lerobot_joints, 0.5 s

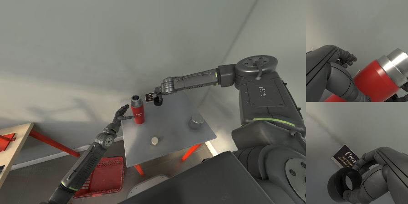R joints 99 52 -122 108 46 -48 79, 554 -227 146, 1 0 -100, 100 0 1, 38, tips 13 13 104, 20 64 105, 5 63 105, -8 34 51, -17 33 46. L joints 16 25 -46 96 52 1 66, 516 -26 144, 17 -99 -1, -99 -17 0, 81, tips 13 10 103, 18 -89 104, 3 -90 105, -11 -90 102, -24 -88 86. Torso joints 755. Base. Camera 127 -28 642, 62 -23 -75, -35 -94 0
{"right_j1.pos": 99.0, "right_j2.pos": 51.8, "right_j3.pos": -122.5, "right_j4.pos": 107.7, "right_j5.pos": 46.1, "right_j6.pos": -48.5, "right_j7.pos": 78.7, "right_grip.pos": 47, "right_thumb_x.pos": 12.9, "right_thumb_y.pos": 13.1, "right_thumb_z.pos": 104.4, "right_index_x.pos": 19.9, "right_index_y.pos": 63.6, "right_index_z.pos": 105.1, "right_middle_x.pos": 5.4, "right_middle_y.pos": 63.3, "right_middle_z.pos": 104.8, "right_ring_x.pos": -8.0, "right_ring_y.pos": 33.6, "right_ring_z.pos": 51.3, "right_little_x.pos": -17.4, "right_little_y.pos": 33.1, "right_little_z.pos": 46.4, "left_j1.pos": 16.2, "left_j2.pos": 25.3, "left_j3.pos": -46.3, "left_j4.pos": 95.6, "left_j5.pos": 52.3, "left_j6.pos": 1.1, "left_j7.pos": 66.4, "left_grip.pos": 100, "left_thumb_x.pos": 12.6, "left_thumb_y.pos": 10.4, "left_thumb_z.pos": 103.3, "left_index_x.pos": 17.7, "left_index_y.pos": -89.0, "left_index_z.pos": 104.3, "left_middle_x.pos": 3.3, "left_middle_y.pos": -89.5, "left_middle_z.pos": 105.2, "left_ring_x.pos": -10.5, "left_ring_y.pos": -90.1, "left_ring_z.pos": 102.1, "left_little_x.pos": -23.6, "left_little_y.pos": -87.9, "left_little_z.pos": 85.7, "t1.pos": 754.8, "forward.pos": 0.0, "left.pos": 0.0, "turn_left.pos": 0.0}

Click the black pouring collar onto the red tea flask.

{"right_j1.pos": 115.3, "right_j2.pos": 47.6, "right_j3.pos": -116.1, "right_j4.pos": 114.2, "right_j5.pos": 66.1, "right_j6.pos": -62.5, "right_j7.pos": 74.2, "right_grip.pos": 28, "right_thumb_x.pos": 13.7, "right_thumb_y.pos": 25.4, "right_thumb_z.pos": 102.5, "right_index_x.pos": 19.0, "right_index_y.pos": 57.0, "right_index_z.pos": 104.1, "right_middle_x.pos": 5.4, "right_middle_y.pos": 56.7, "right_middle_z.pos": 103.3, "right_ring_x.pos": -7.9, "right_ring_y.pos": 34.5, "right_ring_z.pos": 47.7, "right_little_x.pos": -17.7, "right_little_y.pos": 34.1, "right_little_z.pos": 43.9, "left_j1.pos": 15.7, "left_j2.pos": 17.7, "left_j3.pos": -44.0, "left_j4.pos": 92.5, "left_j5.pos": 50.5, "left_j6.pos": -2.2, "left_j7.pos": 62.8, "left_grip.pos": 100, "left_thumb_x.pos": 12.6, "left_thumb_y.pos": 10.4, "left_thumb_z.pos": 103.3, "left_index_x.pos": 17.7, "left_index_y.pos": -89.0, "left_index_z.pos": 104.3, "left_middle_x.pos": 3.3, "left_middle_y.pos": -89.5, "left_middle_z.pos": 105.2, "left_ring_x.pos": -10.5, "left_ring_y.pos": -90.1, "left_ring_z.pos": 102.1, "left_little_x.pos": -23.6, "left_little_y.pos": -87.9, "left_little_z.pos": 85.7, "t1.pos": 755.2, "forward.pos": 0.0, "left.pos": 0.0, "turn_left.pos": 0.0}
